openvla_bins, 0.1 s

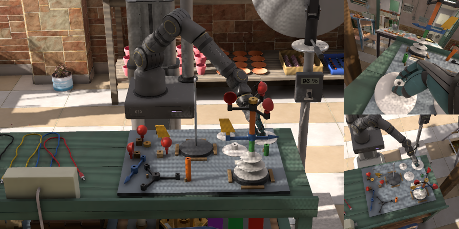R 327 63 2076, 52 81 29, -20 44 -87, 16, tips 13 23 105, 18 51 106, 3 53 105. Base. Camera 1891, -3 -89 -45

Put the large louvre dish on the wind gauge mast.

128 127 127 128 128 128 4 128 128 128 128 128 128 128 128 128 128 128 128
